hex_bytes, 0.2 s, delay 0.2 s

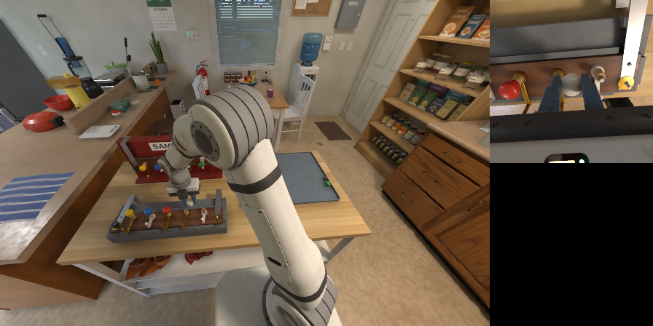R -230 585 395, 1 100 0, 100 -1 10, 27. Base. Camera 731, 0 68 73, 100 0 0

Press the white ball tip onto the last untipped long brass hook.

7F57EB801800800800FF4800800800
